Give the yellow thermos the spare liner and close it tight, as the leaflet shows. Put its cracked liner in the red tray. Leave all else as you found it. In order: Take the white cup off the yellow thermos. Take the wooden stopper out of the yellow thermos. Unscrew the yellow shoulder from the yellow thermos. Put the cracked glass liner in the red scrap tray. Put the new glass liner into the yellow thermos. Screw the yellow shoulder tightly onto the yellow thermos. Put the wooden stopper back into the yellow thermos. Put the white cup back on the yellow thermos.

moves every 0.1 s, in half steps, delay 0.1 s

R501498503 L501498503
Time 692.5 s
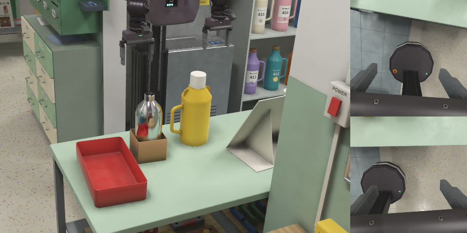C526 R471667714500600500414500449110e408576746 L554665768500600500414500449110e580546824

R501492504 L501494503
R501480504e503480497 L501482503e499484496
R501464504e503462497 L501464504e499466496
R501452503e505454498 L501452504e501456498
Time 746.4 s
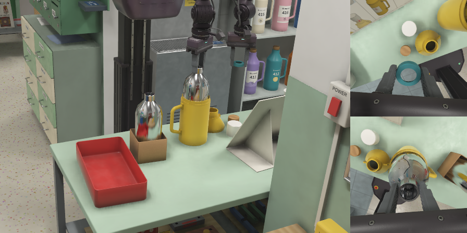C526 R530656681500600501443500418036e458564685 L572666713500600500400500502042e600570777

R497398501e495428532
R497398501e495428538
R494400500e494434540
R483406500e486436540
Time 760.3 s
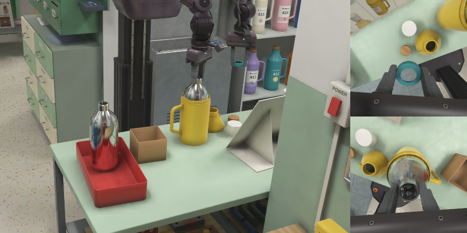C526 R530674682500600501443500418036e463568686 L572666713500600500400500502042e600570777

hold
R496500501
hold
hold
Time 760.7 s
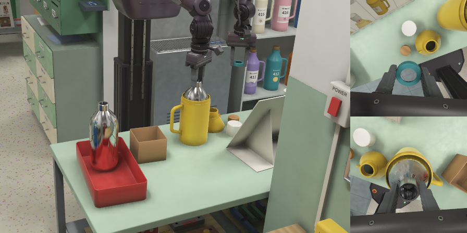C526 R530676682500600500443500418036e464569686 L572666714500600500400500502042e600570777

hold
hold
hold
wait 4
R496480501
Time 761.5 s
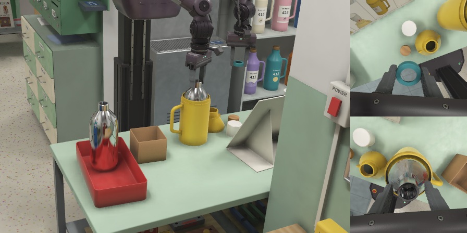C526 R530676682500600500443500418056e464569686 L572666713500600500400500502042e600570777

R491462501e490476503
R473462499495498490500e458466492
R449472499490494481500e420472476
R431486497486492474500e392482470
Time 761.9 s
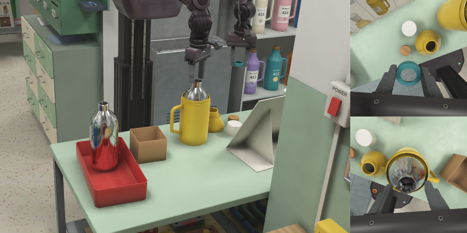C526 R528670681503600498443500418056e459564685 L572666713500600500400500502042e600570777

R422496498485492469500
R420502499484492467500e363520474
R427504497484492467478e354546480 L496498499
R437516497484492469500e358562492 L486500491
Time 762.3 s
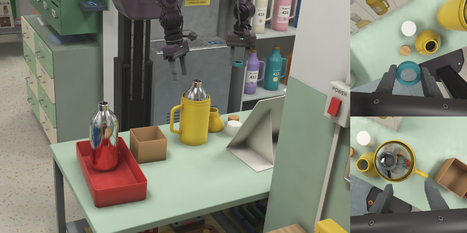C526 R510669681528595486449503414056e423566679 L572665713500600500400500502042e600570776

R449528495484492469500e368580506 L473502482
R465542490484492469500e381596517 L456504469
R478554486484492467500e395602526 L441504458
R488564485484492467500 L436504452
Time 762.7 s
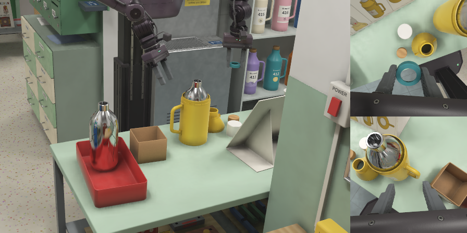C526 R502674679548585478455503411042e402580680 L566666709500600500400500502042e597570771

R494572481482494466500e444594533 L435504451
R500576481482492466500e463600532 L436506454
R498574482482492468500e491582520 L437506456
R500560487484494473500e507564511 L438504454
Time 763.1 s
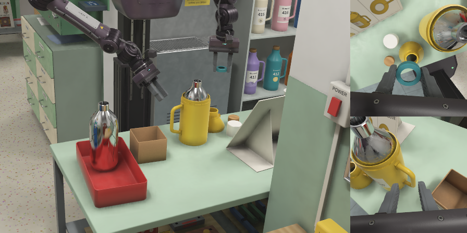C526 R500690675568568472460502408034e389600687 L552668698500600501400500502042e589570756

R503542492488494479500e509552510 L438504454
R503522497494496487500 L438504454
L441506458
L453504466
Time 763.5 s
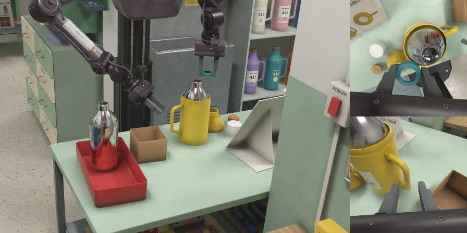C526 R499700672578554470464500407034e389611690 L536669686500600501400500502042e575572741

L468502478
L484500490
hold
hold
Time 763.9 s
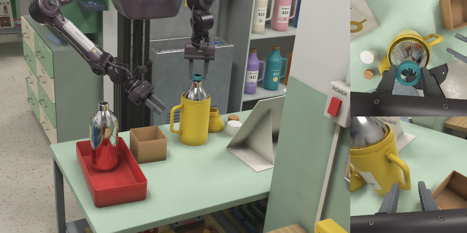C526 R499700672578554470464500407034e389611690 L530670681500600500400500502042e571574737

hold
hold
hold
R501500503
